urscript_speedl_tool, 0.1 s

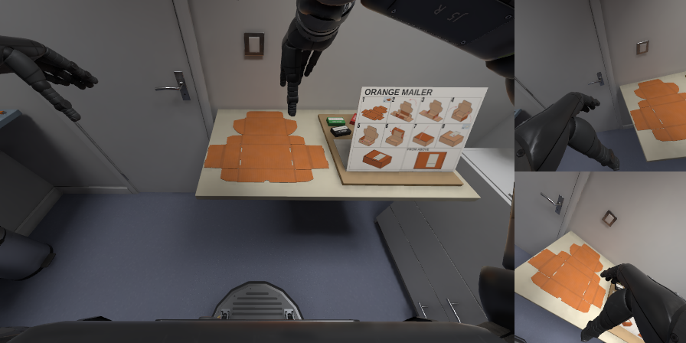R 65 183 360, 0 100 0, 0 0 100, 96, tips 15 -12 123, 21 106 124, 4 106 125, -13 107 122, -28 104 102. L -351 182 349, 35 92 19, 23 11 -97, 96, tips 15 12 123, 21 -106 124, 4 -106 125, -13 -107 122, -28 -104 102. Base. Camera 1444, 0 77 64, 100 0 0

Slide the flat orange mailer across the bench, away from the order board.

speedl(in_tool([0.000, 0.000, 0.000, 0.00, 0.00, 0.00]), a=5) # right
rq_move(0) # right
set_thumb([0.000, 0.000, 0.000]) # right
set_index([0.000, 0.000, 0.000]) # right
set_middle([0.000, 0.000, 0.000]) # right
set_ring([0.000, 0.000, 0.000]) # right
set_little([0.000, 0.000, 0.000]) # right
speedl(in_tool([-0.134, -0.099, 0.050, 0.13, 0.53, -0.29]), a=5) # left
rq_move(0) # left
set_thumb([0.000, 0.000, 0.000]) # left
set_index([0.000, 0.000, 0.000]) # left
set_middle([0.000, 0.000, 0.000]) # left
set_ring([0.000, 0.000, 0.000]) # left
set_little([0.000, 0.000, 0.000]) # left
set_base([0.000, 0.000, 0.00])
